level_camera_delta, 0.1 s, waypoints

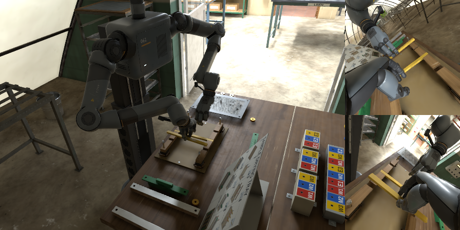R 18 786 954, 0 100 -1, 46 1 89, 9, tips 17 32 123, 24 58 125, 6 57 124, -14 43 56. L 104 794 1087, 0 100 0, 45 0 89, 26, tips 17 -26 123, 25 -68 125, 6 -68 124, -13 -40 67. Base. Camera 893, -4 57 82, 100 6 0

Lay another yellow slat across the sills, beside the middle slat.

R501532503501499500491t502514496i499493497m500493497r500500500 L499499499t500501500i500499500m500500500r500500500 B501500500
